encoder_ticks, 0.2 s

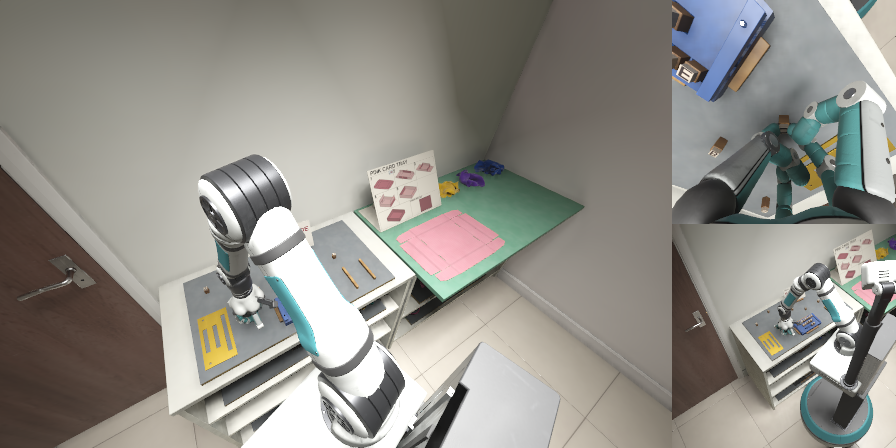R joints -2 33 122 0 25 -61, 496 15 44, 0 0 -100, 46 89 0, 28, tips 0 28 100, 25 -8 109, 8 8 146, -16 22 108, -10 -5 146. Torso joints 721. Base. Camera 0 127 854, 51 -53 -67, -72 -69 0
2026,2421,3431,2050,2338,1353,28,0,28,100,25,-8,109,8,8,146,-16,22,108,-10,-5,146,721,0,0,2048

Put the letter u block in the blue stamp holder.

2028,2386,3440,2049,2364,1324,14,0,28,100,26,-8,109,1,2,141,-16,22,109,-2,0,141,721,0,0,2048
